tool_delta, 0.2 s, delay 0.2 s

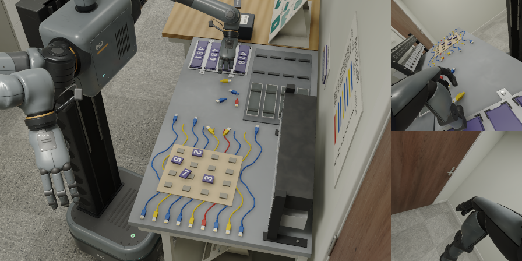R -299 814 614, -1 100 0, 31 0 -95, 96, tips 17 -13 122, 29 106 123, 6 107 125, -18 107 121. L 106 1241 1529, -5 100 1, 10 0 100, 29, tips 17 -15 108, 27 -77 110, 6 -44 75, -13 -40 67. Base. Camera 1296, -1 73 68, 100 1 0

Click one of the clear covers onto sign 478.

R500500500 L444448498502497425501t500501500i499500500m500500500r500500500 B500500500
